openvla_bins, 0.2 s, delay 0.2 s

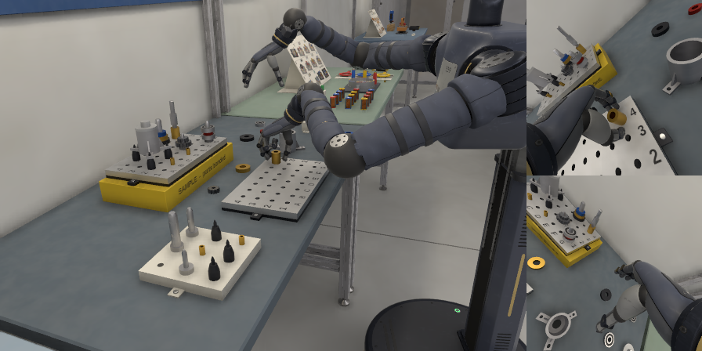R 2 -305 1406, 4 92 40, -99 -1 13, 96, tips 15 -12 123, 21 106 124, 4 106 125, -13 107 122, -28 104 102. L 40 -60 1274, 2 91 42, 92 15 -36, 36, tips 15 -21 124, 24 -72 125, 6 -73 125, -10 -41 62, -22 -40 55. Base. Camera 504, -4 -92 -40

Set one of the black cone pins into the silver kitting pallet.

128 128 128 128 128 128 255 128 128 128 128 128 128 128 128 128 128 128 128 128 128 128 122 128 98 127 136 130 83 128 127 128 128 128 128 128 129 128 128 128 128 128 128 128 128 128 128
